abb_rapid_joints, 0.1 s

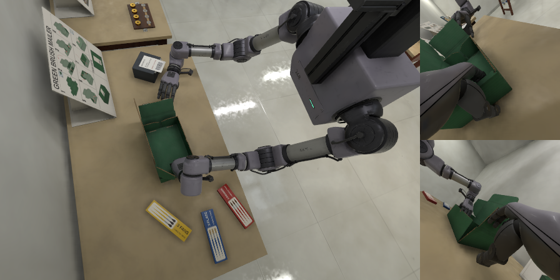R joints 13 28 78 113 -74 -87, 508 -226 858, 28 71 -65, 24 60 76, 72, tips 15 3 124, 25 92 126, 5 90 125, -15 90 122, -37 88 109. L joints 22 -10 85 25 -101 -76, 502 109 799, -1 5 -100, -8 100 5, 38, tips 16 -20 124, 23 -72 125, 5 -73 125, -13 -73 121, -34 -74 109. Torso joints 454. Base. Camera 598 332 1718, -24 -35 -91, -96 23 17
T_ROB_R: MoveAbsJ [12.5,27.8,77.7,113.0,-74.5,-87.4], vmax, fine, tool0;
T_ROB_R: g_MoveTo 72.4;
T_ROB_R: Set_thumb [14.8,3.5,124.1];
T_ROB_R: Set_index [24.6,91.7,125.6];
T_ROB_R: Set_middle [5.0,89.9,125.1];
T_ROB_R: Set_ring [-14.6,90.1,121.8];
T_ROB_R: Set_little [-36.7,88.1,109.3];
T_ROB_L: MoveAbsJ [21.9,-10.1,84.7,24.8,-100.8,-76.0], vmax, fine, tool0;
T_ROB_L: g_MoveTo 37.6;
T_ROB_L: Set_thumb [15.6,-19.9,124.1];
T_ROB_L: Set_index [22.8,-72.4,125.3];
T_ROB_L: Set_middle [5.0,-72.7,125.3];
T_ROB_L: Set_ring [-13.1,-73.3,121.5];
T_ROB_L: Set_little [-33.7,-74.0,108.9];
Set_torso [453.9];
Set_base [0.0,0.0,0.0];

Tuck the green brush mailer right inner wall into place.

T_ROB_R: MoveAbsJ [19.3,24.7,72.2,108.2,-84.0,-86.6], vmax, fine, tool0;
T_ROB_R: g_MoveTo 76.6;
T_ROB_R: Set_thumb [14.9,1.9,124.1];
T_ROB_R: Set_index [24.5,94.1,125.0];
T_ROB_R: Set_middle [5.0,91.0,125.1];
T_ROB_R: Set_ring [-14.6,91.1,121.8];
T_ROB_R: Set_little [-37.3,91.2,108.2];
T_ROB_L: MoveAbsJ [21.6,-10.2,84.1,24.0,-100.2,-76.4], vmax, fine, tool0;
T_ROB_L: g_MoveTo 39.9;
T_ROB_L: Set_thumb [15.5,-20.0,124.2];
T_ROB_L: Set_index [22.8,-74.8,126.1];
T_ROB_L: Set_middle [5.0,-75.5,126.2];
T_ROB_L: Set_ring [-13.1,-73.2,120.9];
T_ROB_L: Set_little [-33.5,-73.5,108.9];
Set_base [0.1,0.0,0.0];
